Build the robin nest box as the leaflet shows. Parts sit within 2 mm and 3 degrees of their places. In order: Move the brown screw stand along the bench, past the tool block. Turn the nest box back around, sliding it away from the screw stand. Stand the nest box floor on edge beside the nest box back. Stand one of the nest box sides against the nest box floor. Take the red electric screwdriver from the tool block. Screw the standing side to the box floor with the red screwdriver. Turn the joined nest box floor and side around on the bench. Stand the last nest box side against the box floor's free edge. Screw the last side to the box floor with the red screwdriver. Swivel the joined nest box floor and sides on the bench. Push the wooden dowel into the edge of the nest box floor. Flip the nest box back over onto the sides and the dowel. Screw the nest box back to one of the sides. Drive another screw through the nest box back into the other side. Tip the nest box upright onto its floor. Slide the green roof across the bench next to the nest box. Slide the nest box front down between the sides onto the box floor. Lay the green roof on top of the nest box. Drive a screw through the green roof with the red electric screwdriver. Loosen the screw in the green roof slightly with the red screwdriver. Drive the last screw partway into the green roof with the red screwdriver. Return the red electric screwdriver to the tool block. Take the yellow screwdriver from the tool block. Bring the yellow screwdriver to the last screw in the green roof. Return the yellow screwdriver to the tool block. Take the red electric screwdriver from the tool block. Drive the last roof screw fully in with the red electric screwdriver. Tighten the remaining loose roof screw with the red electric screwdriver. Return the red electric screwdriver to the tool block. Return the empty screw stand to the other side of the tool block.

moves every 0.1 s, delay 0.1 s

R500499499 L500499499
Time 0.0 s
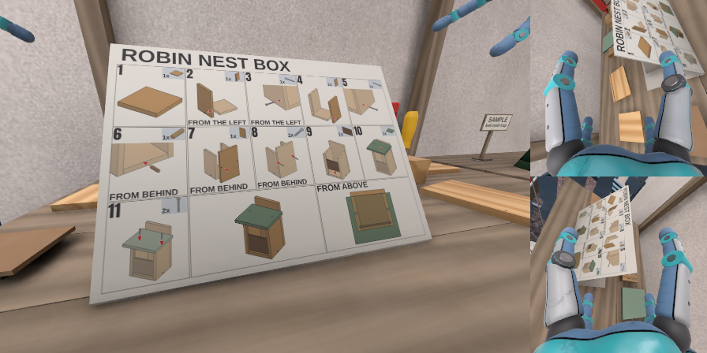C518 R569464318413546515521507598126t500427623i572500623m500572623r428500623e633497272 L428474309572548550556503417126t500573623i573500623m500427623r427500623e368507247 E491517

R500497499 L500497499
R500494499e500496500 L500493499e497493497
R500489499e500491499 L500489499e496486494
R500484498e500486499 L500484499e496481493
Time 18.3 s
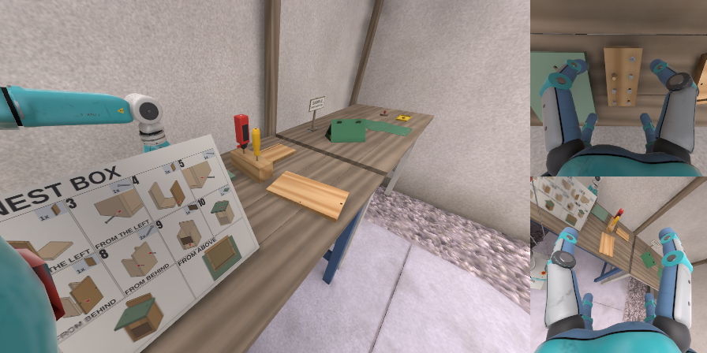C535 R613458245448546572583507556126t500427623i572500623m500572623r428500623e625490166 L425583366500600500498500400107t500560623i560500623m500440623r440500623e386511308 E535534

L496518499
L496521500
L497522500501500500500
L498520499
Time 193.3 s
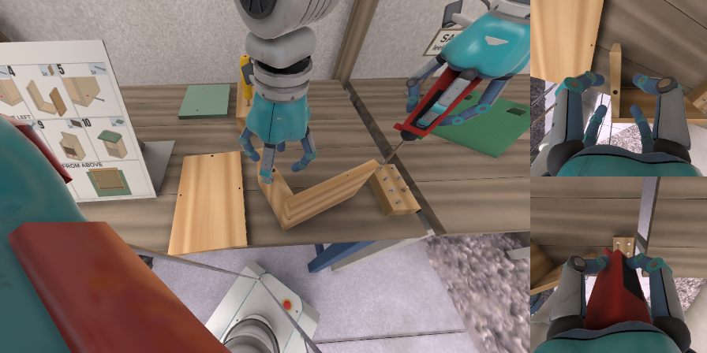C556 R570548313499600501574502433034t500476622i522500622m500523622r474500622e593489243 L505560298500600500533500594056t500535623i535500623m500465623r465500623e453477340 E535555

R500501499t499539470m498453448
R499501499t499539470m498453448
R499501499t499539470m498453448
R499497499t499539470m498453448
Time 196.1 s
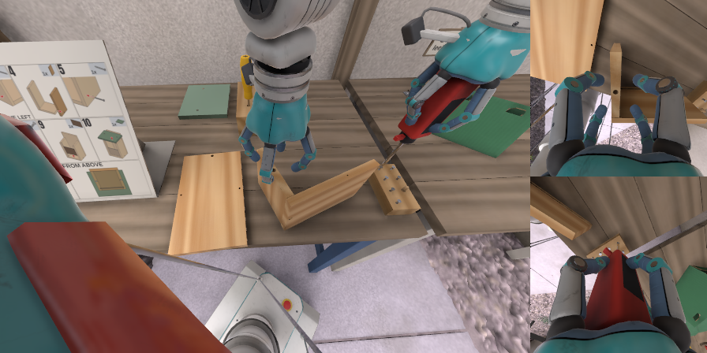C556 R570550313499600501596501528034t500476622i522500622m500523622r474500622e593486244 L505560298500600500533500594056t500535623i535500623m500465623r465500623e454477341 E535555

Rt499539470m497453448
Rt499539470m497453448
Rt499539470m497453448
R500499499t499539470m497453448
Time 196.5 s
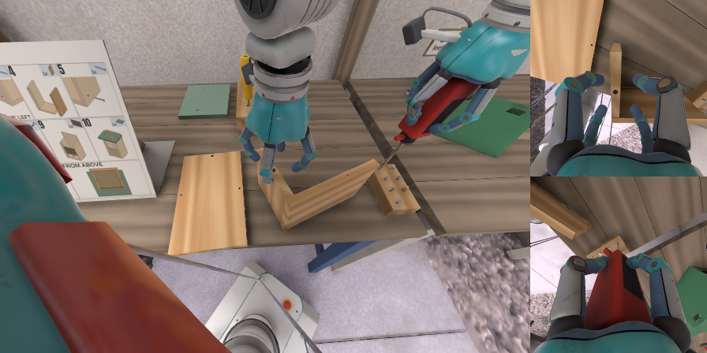C556 R570550313499600501596501528034t500476622i522500622m500523622r474500622e593486244 L505560298500600500533500594056t500535623i535500623m500465623r465500623e454477341 E535555

R500497499t499539470m497453448
R500493499t499539470m497453448
R500486499t499539470m497453448r551500448
R499479499t499539470m497453448
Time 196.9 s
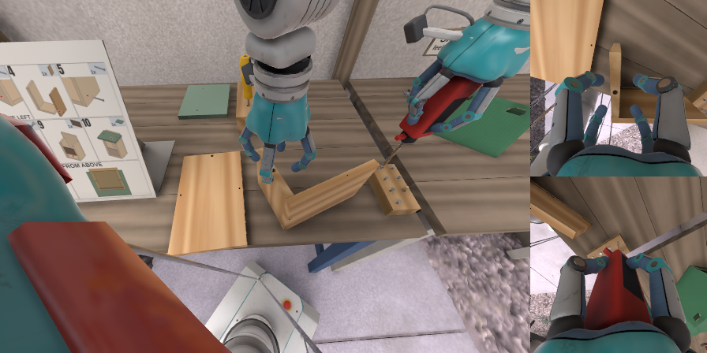C556 R570548313499600500596501527034t500476622i522500622m500523622r474500622e594485244 L505560298500600500533500594056t500535623i535500623m500465623r465500623e453477340 E535555

R499476499t499539470m497453448
R499476499t499539470m497453448
R499480499t499539470m497453448
R499486499t499539470m497453448
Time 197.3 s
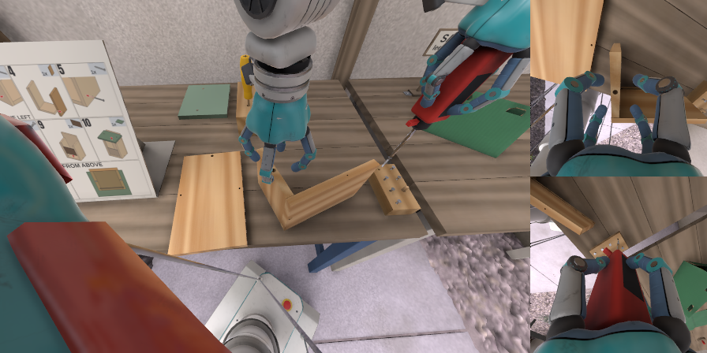C556 R570539313499600501596501527034t500476622i522500622m500523622r474500622e595480244 L505560298500600500533500594056t500535623i535500623m500465623r465500623e453477340 E535555

R500492499t499539470m497453448
Rt499539470m497453448
R499497499t499539470m497453448
Rt499539470m497453448
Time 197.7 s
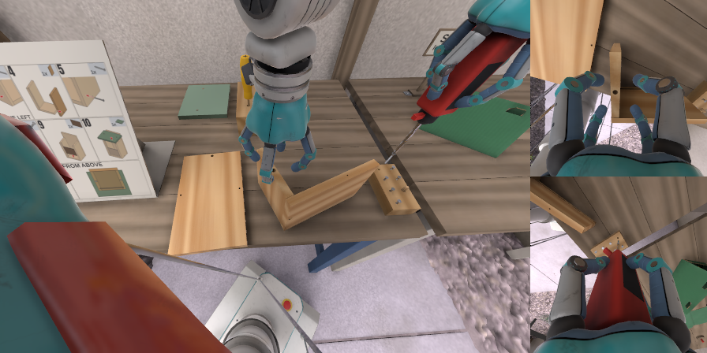C556 R570538313499600500596501527034t500476622i522500622m500523622r474500622e596480244 L505560298500600500533500594056t500535623i535500623m500465623r465500623e453477340 E535555

Rt499539470m497453448
R499493499t499539470m497453448
R499487499t499539470i455500451m497453448
R502478497t499539470m497453448
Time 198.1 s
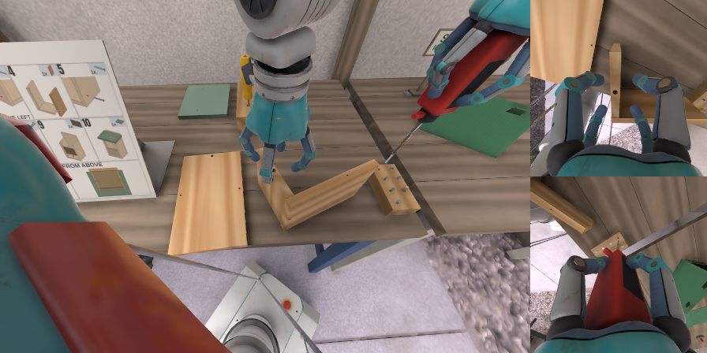C556 R570536313499600501596501527034t500476622i522500622m500523622r474500622e596479244 L505560298500600500533500594056t500535623i535500623m500465623r465500623e453477340 E535555

R504471495t499539470m497453448
R509464490t499539470m497453448
R513461486t499539470m497453448
R517464483t499539470m497453448
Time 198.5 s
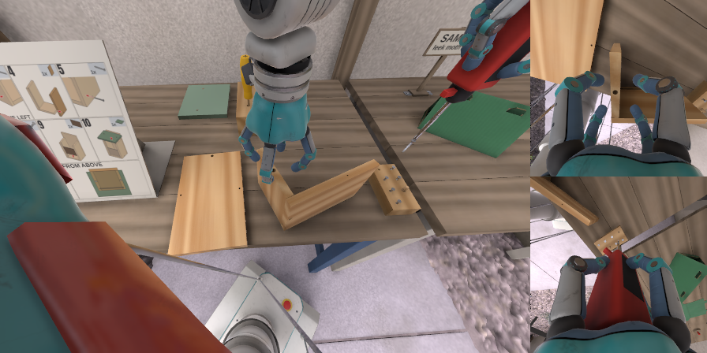C556 R574523309499600501596501527034t500476622i522500622m500523622r474500622e601472241 L505560298500600500533500594056t500535623i535500623m500465623r465500623e453477340 E535555

R517470483t499539470m497453448
R514478486t499539470m497453448
R509485490t499539470m497453448
R504492494t499539470m497453448
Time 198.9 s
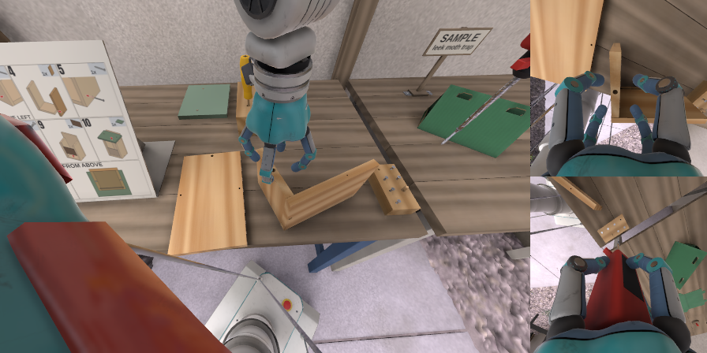C556 R580513304499600501596501527034t500476622i522500622m500523622r474500622e607467236 L505560298500600500533500594056t500535623i535500623m500465623r465500623e453477340 E535555

Rt499539470m497453448
Rt499539470m497453448
Rt499539470m497453448
Rt499539470m497453448
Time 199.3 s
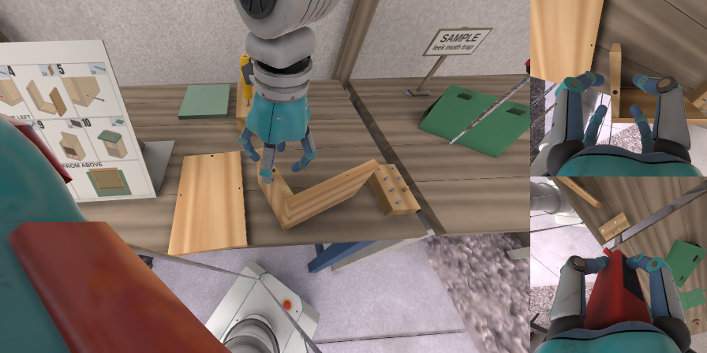C556 R580513303499600501596501527034t500476622i522500622m500523622r474500622e608467236 L505560298500600500533500594056t500535623i535500623m500465623r465500623e453477340 E535555

Rt499539470m497453448 L500499500
R500498499t499539470m497453448 L500499502 B497500499
R501498498t499539470m497453448 L501498504 B494500497
R500497496t499539470m497453448 L502498504 B493500495
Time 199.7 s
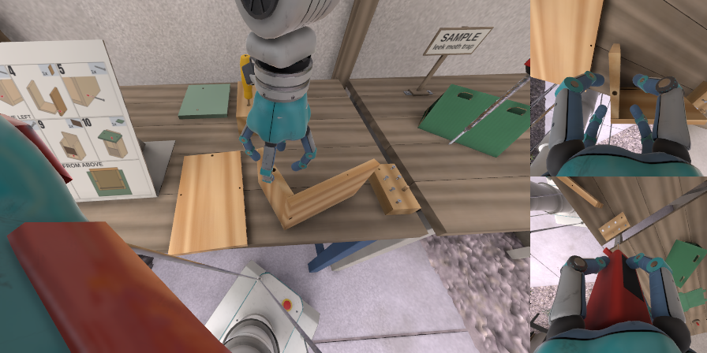C556 R581513303499600500596501527034t500476622i522500622m500523622r474500622e608467235 L505560299500600500533500594056t500535623i535500623m500465623r465500623e453477340 E535555

R501496494501501500500t499539470m497453448 L504498506 B491500493
R502497495t499539470m497453448 L505498508500499500500 B489500492
R502497496500501500500t499539470m497453448 L505498510 B487500491
R501497497t499539470m497453448 L504498511500499500500 B486499491
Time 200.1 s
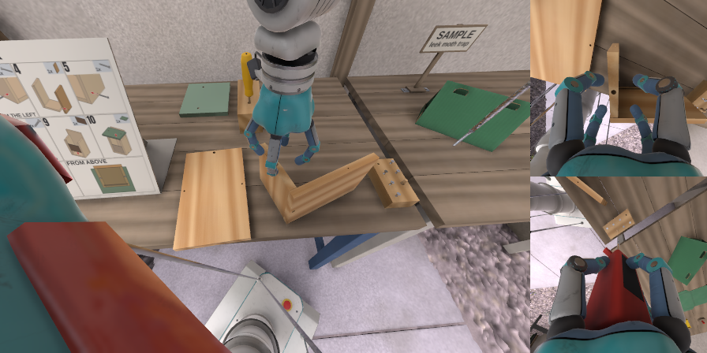C556 R581513302498600501597501526034t500476622i522500622m500523622r474500622e609467234 L507560302499600500532500595056t500535623i535500623m500465623r465500623e453476340 E535555

Rt499539470m497453448 L504499512500498500500 B485499490
R500497498t499539470m497453448 L505499512 B485499488
R501497497t499539470m497453448 L505499512 B484499488
R502498497500501500500t499539470m497453448 L505498512501499499500 B484498488
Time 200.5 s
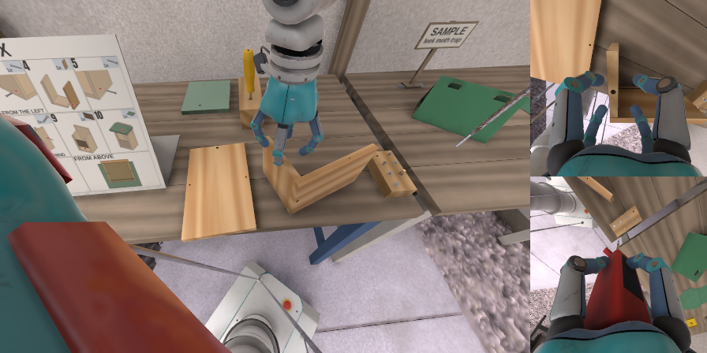C556 R582513301499600501597501526034t500476622i522500622m500523622r474500622e610467235 L509560307499600499531501595056t500535623i535500623m500465623r465500623e453476341 E535555

R500498497t499539470m497453448 L504498511500498499500 B485498487
R500497498t499539470m497453448 L504498511500498500500 B486498486
R501497498t499539470m497453448e500503500 L504499510 B487498486
Rt499539470m497453448 L503499509 B488497486
